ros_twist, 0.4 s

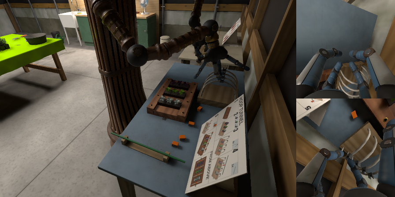R 694 156 1033, 33 12 -94, -34 94 0, 24, tips 0 -22 179, 143 0 160, 0 21 179, -146 0 158. L 431 463 999, 35 22 -91, 21 93 31, 39, tips 0 30 179, 29 0 179, 0 -29 179, -29 0 179. Base. Camera 1027 -750 1510, -59 55 -58, 70 71 -4

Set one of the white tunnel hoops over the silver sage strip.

right_twist: {linear: {x: 0.020, y: 0.071, z: 0.011}, angular: {x: -0.02, y: 0.03, z: 0.00}}
right_gripper: {position: 0.024}
right_thumb: {thumb_x: 0.000, thumb_y: 0.000, thumb_z: 0.000}
right_index: {index_x: 0.000, index_y: 0.000, index_z: 0.000}
right_middle: {middle_x: 0.000, middle_y: 0.000, middle_z: 0.000}
right_ring: {ring_x: 0.000, ring_y: 0.000, ring_z: 0.000}
left_twist: {linear: {x: -0.001, y: 0.001, z: 0.000}, angular: {x: 0.00, y: 0.00, z: 0.00}}
left_gripper: {position: 0.038}
left_thumb: {thumb_x: 0.000, thumb_y: 0.000, thumb_z: 0.000}
left_index: {index_x: 0.000, index_y: 0.000, index_z: 0.000}
left_middle: {middle_x: 0.000, middle_y: 0.000, middle_z: 0.000}
left_ring: {ring_x: 0.000, ring_y: 0.000, ring_z: 0.000}
cmd_vel: {linear: {x: 0.000, y: 0.000}, angular: {z: 0.000}}
